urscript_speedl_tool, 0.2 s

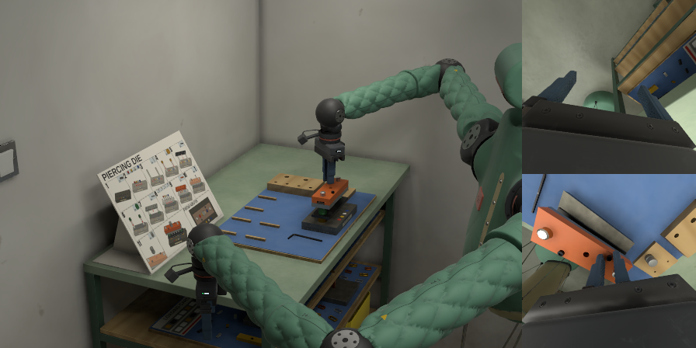R 203 827 2139, 0 100 0, -39 0 92, 16. L -129 963 1552, 0 100 0, 0 0 100, 110. Base. Camera 960, 0 35 94, 100 0 0

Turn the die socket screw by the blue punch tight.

speedl(in_tool([-0.001, 0.001, -0.003, 0.01, -0.01, -0.05]), a=5) # right
rq_move(217) # right
speedl(in_tool([0.000, 0.000, 0.000, 0.00, 0.00, 0.00]), a=5) # left
rq_move(0) # left
set_base([0.000, 0.000, 0.00])
